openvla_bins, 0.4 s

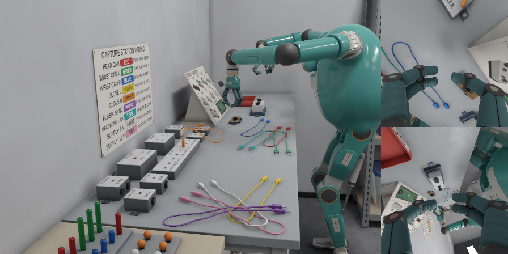R 441 -324 2414, -4 83 -56, 91 -20 -35, 25, tips 0 -22 129, 12 20 130, -12 21 130. L 194 -97 1912, -1 97 25, -56 -21 80, 22, tips 0 20 129, 12 -19 131, -12 -19 130. Base. Camera 1275, -3 -97 -24

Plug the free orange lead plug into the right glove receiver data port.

128 128 128 128 128 128 52 128 128 128 128 128 128 128 128 128 127 128 123 128 135 131 43 128 128 128 128 128 128 128 128 128 128 128 128
